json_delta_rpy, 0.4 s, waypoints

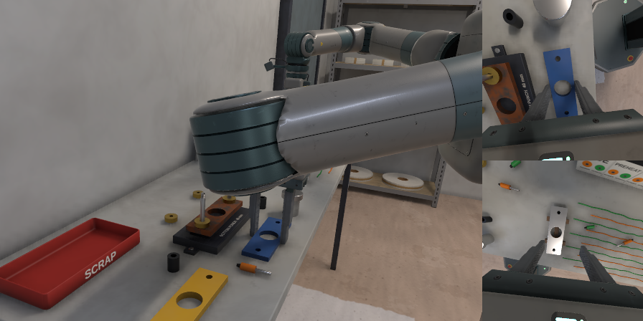R 470 -363 944, 0 0 -100, -6 -100 0, 84. L 462 66 814, 0 0 -100, -99 16 0, 56. Base. Camera 381 786 1194, 20 -94 -29, -97 -22 6

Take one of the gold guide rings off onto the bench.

{"right": {"position": {"x": 0.0, "y": 0.6, "z": 0.0}}, "left": {"position": {"x": 0.1, "y": -0.5, "z": 5.8}, "rotation": {"roll": 0.1, "pitch": 0.1, "yaw": 0.5}, "grip": 0.56}, "base": {"forward": 0.4, "left": 0.1, "turn_left": 0.0}}
